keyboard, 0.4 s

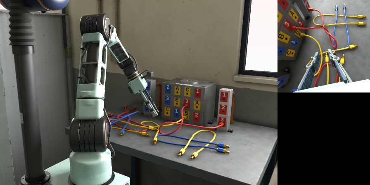R 74 373 1218, 51 86 -8, -15 0 -99, 34. Base. Camera 474, 0 23 97, 100 0 0

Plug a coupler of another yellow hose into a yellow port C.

> a11 f26 w3 e7 j1
